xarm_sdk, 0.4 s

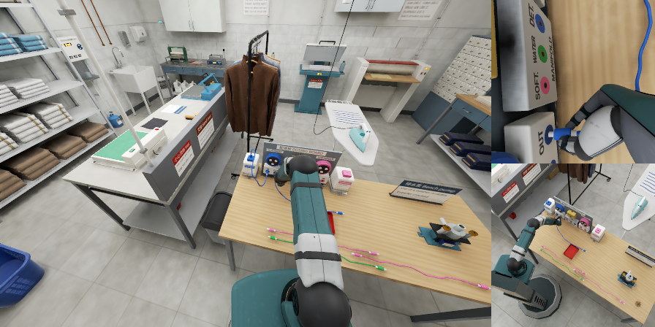R 764 -91 883, 89 21 -39, -29 -40 -87, 4, tips 15 34 124, 16 60 126, 7 45 63. Base. Camera 22 167 1726, 72 -5 -69, -7 -100 0
arm.set_servo_cartesian([763.6, -90.9, 882.9, -114.4, -17.5, -69.0])
arm.set_gripper_position(32)
arm.move_thumb(15.3, 33.7, 123.8)
arm.move_index(15.7, 59.7, 126.2)
arm.move_middle(6.8, 45.0, 62.7)
base.move(0.0, 0.0, 0.0)

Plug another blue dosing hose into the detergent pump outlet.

arm.set_servo_cartesian([771.0, -92.3, 884.5, -114.5, -17.6, -69.1])
arm.set_gripper_position(0)
arm.move_thumb(18.1, 53.8, 116.8)
arm.move_index(19.6, 37.8, 117.2)
arm.move_middle(6.7, 44.2, 63.4)
base.move(-0.1, 0.0, 0.0)
